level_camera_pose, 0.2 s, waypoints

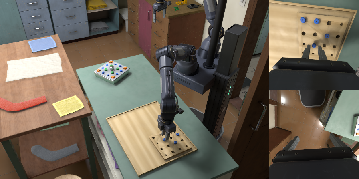R 187 849 1891, 0 100 0, -67 0 -74, 110. L 162 1099 933, 0 100 1, 45 1 -89, 27. Base. Camera 1157, 0 64 77, 100 1 0
R547712723500600500433500426110 L540775483500600501545501411027 B500500500

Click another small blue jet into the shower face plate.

hold
